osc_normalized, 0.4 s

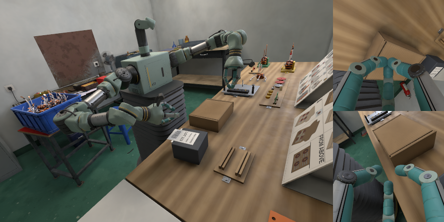R 404 -201 116, 13 90 -42, 57 -41 -71, 26, tips 0 -21 147, 18 11 147, -18 11 147. L 531 137 152, 9 -40 -91, 90 -35 24, 1, tips 0 6 148, 9 -5 147, -7 -5 148. Base. Camera 874 -659 472, -67 59 -46, 71 68 -16

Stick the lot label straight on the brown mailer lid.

[0.088, -0.419, -0.153, 0.179, -0.005, -0.189, 0.64, 0.000, 0.000, 0.000, 0.000, 0.000, 0.000, 0.000, 0.000, 0.000, -0.001, 0.001, 0.004, 0.001, -0.005, -0.003, 1.00, 0.000, -0.021, -0.012, -0.018, 0.011, -0.010, 0.022, 0.009, -0.008, 0.000, 0.000, 0.000]
